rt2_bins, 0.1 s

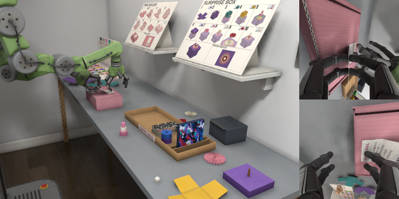R 615 -9 101, 15 33 -93, -99 9 -12, 77, tips 19 -47 147, 18 46 146, -18 47 146, -18 -47 147. L 506 -9 103, 78 -13 -61, 61 -2 79, 0, tips 19 5 129, 18 -8 129, -18 -6 131, -18 6 130. Base. Camera 65 -1411 533, 46 83 -33, 88 -48 1

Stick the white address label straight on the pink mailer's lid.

0 128 128 128 128 128 128 95 128 128 128 128 128 128 128 128 128 128 128 128 128 128 128 128 128 128 255 128 128 128 128 128 128 128 128 128 128 128 128 128 128 128
